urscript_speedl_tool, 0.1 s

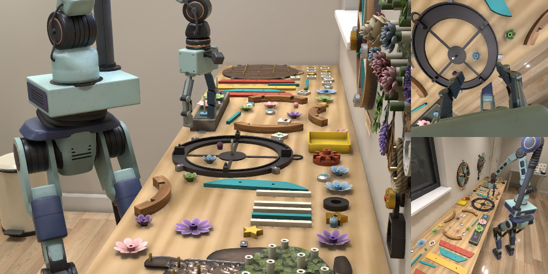R -26 439 1651, 0 100 1, -61 0 -79, 90. Base. Camera 1368, -1 29 96, 100 3 0

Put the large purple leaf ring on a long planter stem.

speedl(in_tool([0.136, 0.201, 0.014, 0.01, 0.02, -0.10]), a=5)
rq_move(89)
set_base([0.000, 0.000, 0.00])
